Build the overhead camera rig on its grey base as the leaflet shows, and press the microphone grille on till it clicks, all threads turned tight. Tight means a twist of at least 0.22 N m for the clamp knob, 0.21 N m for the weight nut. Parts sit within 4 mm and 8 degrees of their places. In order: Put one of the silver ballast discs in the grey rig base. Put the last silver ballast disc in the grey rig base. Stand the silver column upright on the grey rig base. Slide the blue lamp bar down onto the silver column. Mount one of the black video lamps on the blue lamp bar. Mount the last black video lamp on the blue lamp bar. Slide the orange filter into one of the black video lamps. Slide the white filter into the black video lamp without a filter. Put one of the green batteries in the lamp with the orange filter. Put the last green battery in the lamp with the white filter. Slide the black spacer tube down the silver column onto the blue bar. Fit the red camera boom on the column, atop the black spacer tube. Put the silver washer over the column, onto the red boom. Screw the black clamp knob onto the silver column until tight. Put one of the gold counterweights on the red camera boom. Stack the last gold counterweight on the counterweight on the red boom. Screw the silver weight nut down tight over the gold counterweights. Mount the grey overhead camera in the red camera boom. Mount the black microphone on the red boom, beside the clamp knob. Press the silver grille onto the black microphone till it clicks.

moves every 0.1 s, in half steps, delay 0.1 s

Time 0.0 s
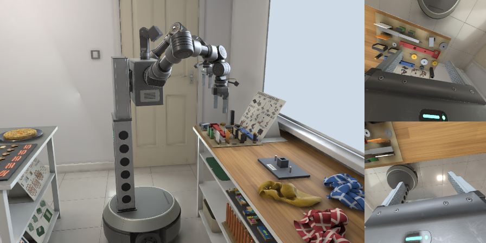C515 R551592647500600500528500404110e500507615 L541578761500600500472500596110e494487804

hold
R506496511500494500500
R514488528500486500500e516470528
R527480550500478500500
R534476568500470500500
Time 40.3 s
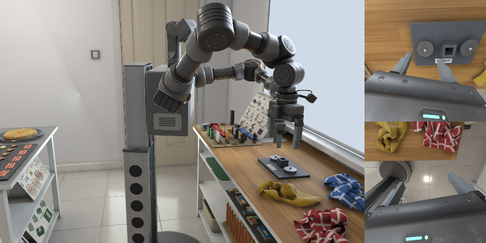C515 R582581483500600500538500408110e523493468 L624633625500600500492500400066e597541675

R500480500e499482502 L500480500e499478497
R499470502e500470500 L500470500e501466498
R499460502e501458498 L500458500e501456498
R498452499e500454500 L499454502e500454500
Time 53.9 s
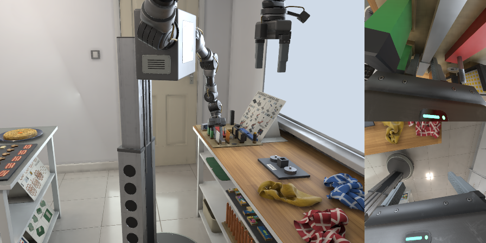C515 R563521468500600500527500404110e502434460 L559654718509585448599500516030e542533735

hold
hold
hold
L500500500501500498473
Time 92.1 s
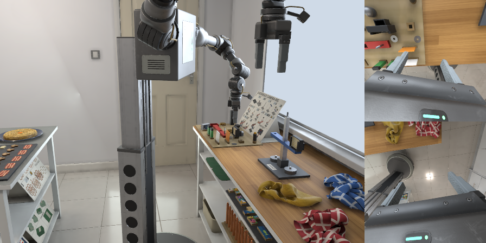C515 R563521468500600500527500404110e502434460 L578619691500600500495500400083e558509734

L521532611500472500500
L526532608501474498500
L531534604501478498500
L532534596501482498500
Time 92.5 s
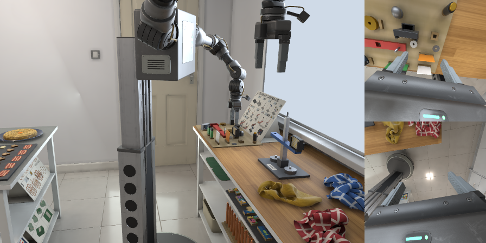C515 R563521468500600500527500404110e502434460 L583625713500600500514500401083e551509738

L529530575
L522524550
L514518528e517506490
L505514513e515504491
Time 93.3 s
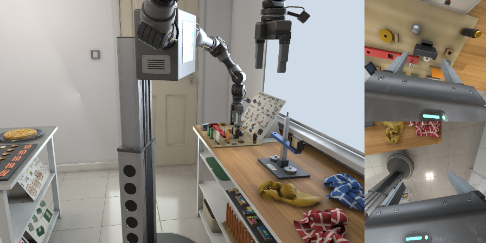C515 R563522468500600500527500404110e502434460 L588632725500600500518500402083e553511736

hold
L503520499
L503538499
L503550499
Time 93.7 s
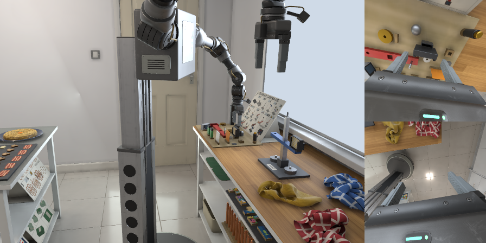C515 R562521468500600500527500404110e502434460 L589635725500600500518500402083e555514734

L502548501
L500544500
L497534501
L498520499500500500500
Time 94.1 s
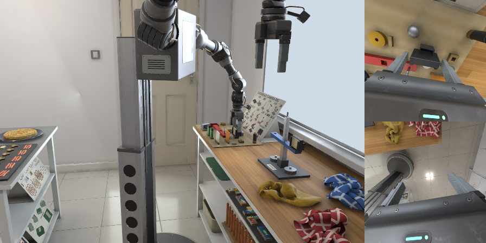C515 R563521468500600500527500404110e502434460 L589644725500600500518500402083e558520731

hold
L500500500
L499500502502500501493
hold
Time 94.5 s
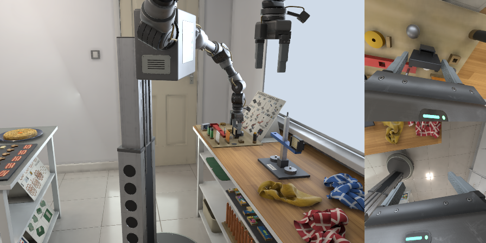C515 R563521468500600500527500404110e502434460 L589645725500600500518500402080e558521730

L500500500
hold
L500498500500500500460
L500498500500500500460
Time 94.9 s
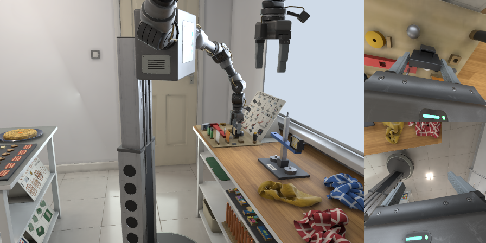C515 R563521468500600500527500404110e502434460 L589645725500600500518501402070e558521730

L500500500500500500490
L500500500500500500490
L500500500500500500490
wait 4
L500478500
L501456498
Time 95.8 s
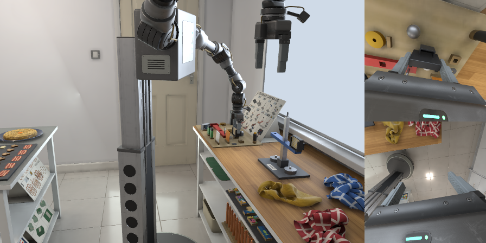C515 R563521468500600500527500404110e502434460 L589645725500600500518501402069e559521730

L505442487
L510440472
L515432448
L522424431
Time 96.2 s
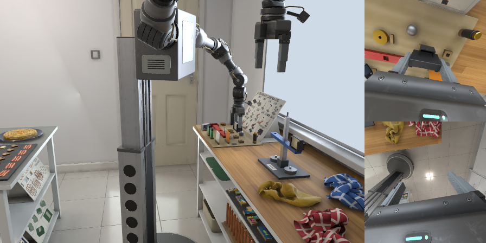C515 R562521468500600500527500404110e502434460 L590632720500600501518501402069e556513734

L528422416
L531428411e530472486
L532434407
L534438402
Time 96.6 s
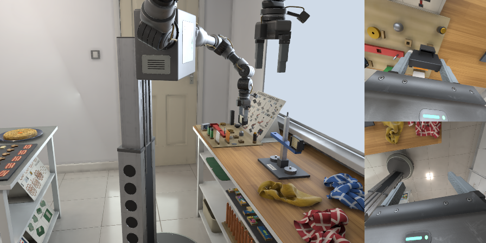C515 R562522468500600500527500404110e502434460 L596617702500600500518500402069e561507732

L533444401
L534450397
L535458395
L536462392
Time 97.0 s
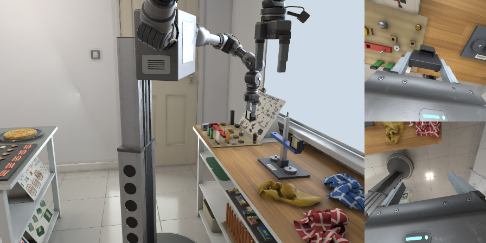C515 R563521468500600500527500404110e502434460 L603606682500600501518501402069e572506723

L535470389502500501500e572494421
L538476388504500502500e575490408
L537484390
L537492390504498502500
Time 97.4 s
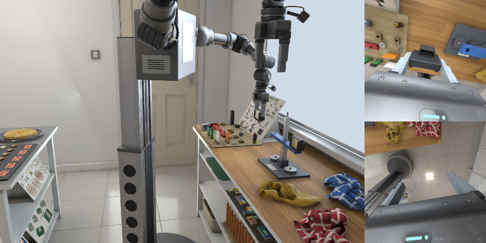C515 R563521468500600500527500404110e502434460 L611601660499600502518502402069e586504706

L534502393
L533508399503500499500
L527512420503500499500
L519512443
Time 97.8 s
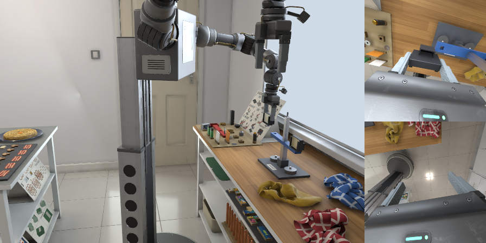C515 R563522468500600500527500404110e502434460 L617603640499600505518505402069e595507686

L511508463
L506504481
L503502493
hold
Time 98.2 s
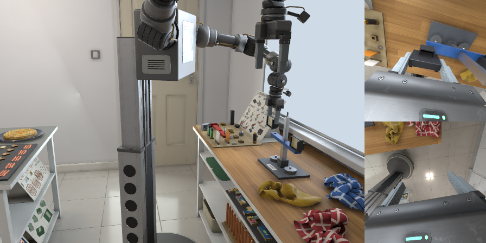C515 R563521468500600500527500404110e502434460 L619604635499600505519505402069e597508680

hold
hold
L514508488
L526514478500502500500
L521518481
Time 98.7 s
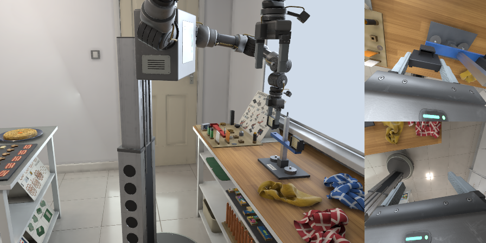C515 R562521468500600500527500404110e502434460 L621605633499600504519505402069e597509677

L509518493
L502518501
L499520502
L499520502
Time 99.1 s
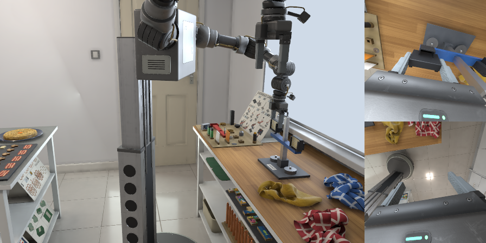C515 R563522467500600500527500404110e502434460 L623609632499600505518505402069e598511675

L499522502
hold
hold
hold
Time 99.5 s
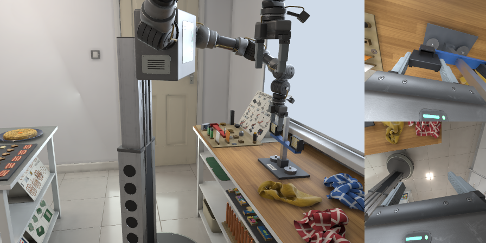C515 R563522468500600500527500404110e502434460 L623612632499600505518505402069e597514675

L498500499
hold
L500500500
hold
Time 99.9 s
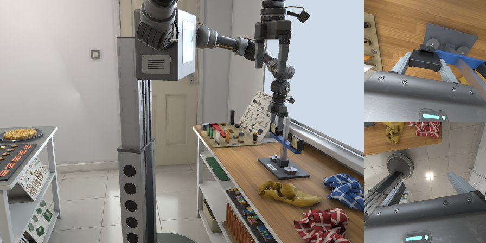C515 R563521468500600500527500404110e502434460 L623612632499600505518505402069e597514674

L500500500500500500510
hold
hold
hold
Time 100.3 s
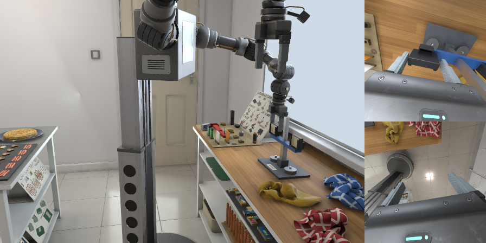C515 R563522468500600500527500404110e502434460 L623613632499600505518505402079e597514674

hold
hold
hold
hold
L500476500
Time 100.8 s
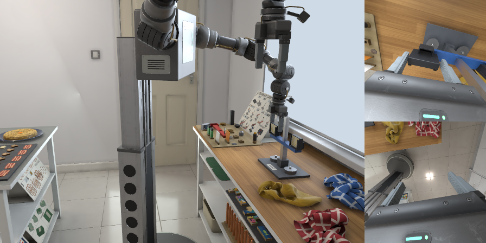C515 R563522468500600500527500404110e502434460 L623613632499600505518505402079e597514674

L500452500
L499442502500502500500
L492452508500508500500
L478456526500518500500e494466541
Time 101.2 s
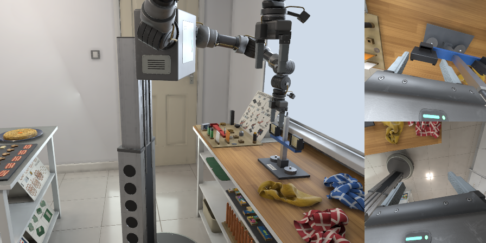C515 R563522468500600500527500404110e502434460 L623604632499600505517505402079e598508677

L464460546499526502500e489460558
L453468565499532502500e479468576
L448476574498538504491
L447486575498542504500
